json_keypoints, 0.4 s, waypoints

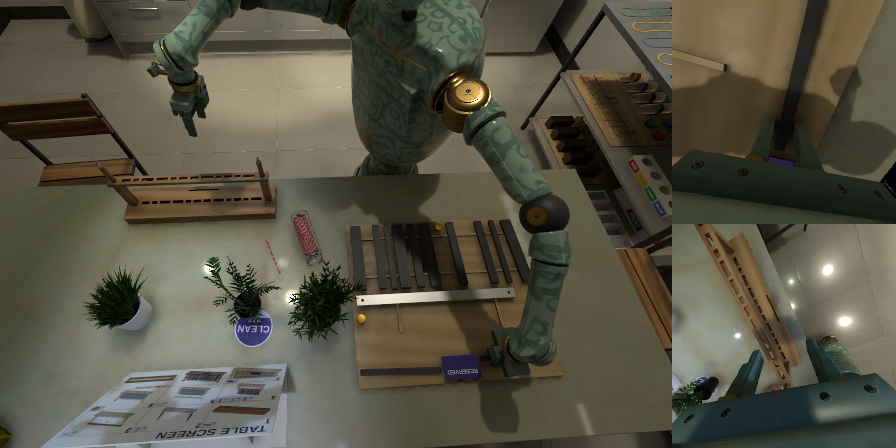R 627 -177 320, 10 -7 -99, -67 -74 -1, 60. L 249 748 23, -2 1 -100, 46 89 0, 27. Base. Camera 702 600 1013, -28 -39 -88, -83 55 2
{"right": {"points": [615.6, -169.0, 439.2, 654.0, -147.7, 320.5, 600.3, -207.1, 319.5]}, "left": {"points": [250.9, 747.0, 143.2, 259.4, 768.5, 23.2, 237.9, 727.2, 23.3]}, "base": [0.0, 0.0, 0.000]}

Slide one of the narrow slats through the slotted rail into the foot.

{"right": {"points": [616.2, -170.0, 438.9, 654.6, -148.5, 320.3, 600.4, -207.3, 319.0]}, "left": {"points": [251.4, 747.1, 143.4, 253.1, 756.7, 23.4, 243.7, 739.0, 23.5]}, "base": [-0.3, 0.3, 0.000]}
